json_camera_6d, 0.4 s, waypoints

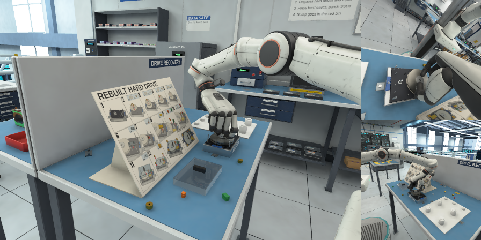R 164 70 862, -2 96 28, 51 25 -82, 11, tips 23 44 155, 25 89 158, 9 64 89, -14 61 80, -31 59 72. Base. Camera 369, 4 -95 -31
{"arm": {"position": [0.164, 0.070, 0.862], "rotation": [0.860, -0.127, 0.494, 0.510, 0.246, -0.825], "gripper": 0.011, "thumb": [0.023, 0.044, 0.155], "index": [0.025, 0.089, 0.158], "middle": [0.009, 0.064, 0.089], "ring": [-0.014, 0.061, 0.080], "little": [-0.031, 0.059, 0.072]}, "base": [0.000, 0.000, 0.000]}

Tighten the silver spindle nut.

{"arm": {"position": [0.164, 0.071, 0.862], "rotation": [0.863, -0.124, 0.490, 0.505, 0.245, -0.828], "gripper": 0.011, "thumb": [0.023, 0.043, 0.155], "index": [0.025, 0.090, 0.158], "middle": [0.009, 0.064, 0.089], "ring": [-0.014, 0.061, 0.080], "little": [-0.030, 0.059, 0.073]}, "base": [0.000, 0.000, 0.000]}
